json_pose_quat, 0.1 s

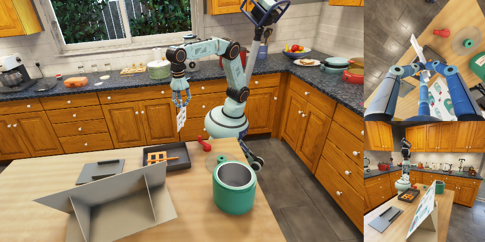R -69 -519 270, 1 0 -100, 85 -53 1, 8, tips 0 -10 145, 9 5 145, -14 7 145. Base. Camera 622 -1207 742, -62 60 -51, 73 67 -9
{"arm": {"position": [-0.069, -0.519, 0.270], "rotation": [0.001, 0.873, 0.487, 0.006], "gripper": 0.008, "thumb": [0.000, -0.010, 0.145], "index": [0.009, 0.005, 0.145], "middle": [-0.014, 0.007, 0.145]}, "base": [0.000, 0.000, 0.000]}

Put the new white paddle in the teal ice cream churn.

{"arm": {"position": [-0.070, -0.520, 0.270], "rotation": [0.001, 0.873, 0.487, 0.005], "gripper": 0.000, "thumb": [-0.002, 0.002, 0.138], "index": [0.003, 0.001, 0.141], "middle": [0.002, -0.004, 0.135]}, "base": [0.051, 0.018, -0.071]}
